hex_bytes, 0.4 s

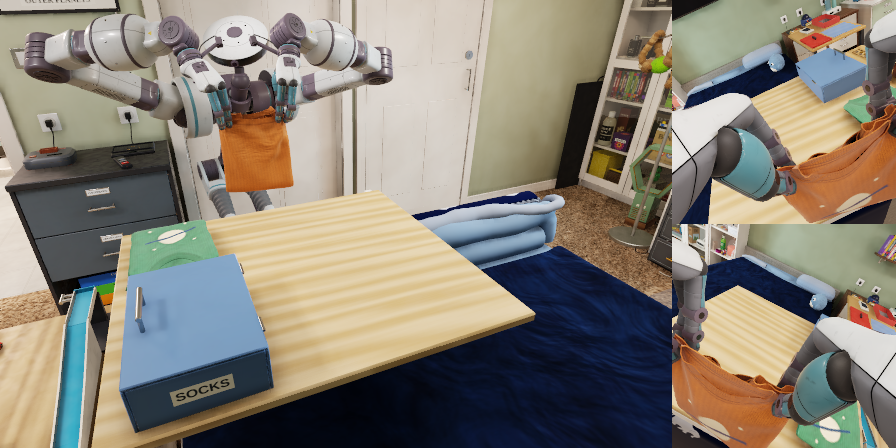R -308 263 1130, 20 98 4, 44 -5 -90, 0, tips 21 45 155, 26 67 155, 6 65 154. L -163 266 1189, -18 98 -10, -33 4 94, 0, tips 20 -43 155, 29 -64 155, 6 -61 154. Base. Camera 1407, -1 46 89, 100 2 0

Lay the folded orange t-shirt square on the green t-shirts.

800800800800800800FFF800800800800800800800800800800800800800800800FFF80080080080080080080080080081571E801
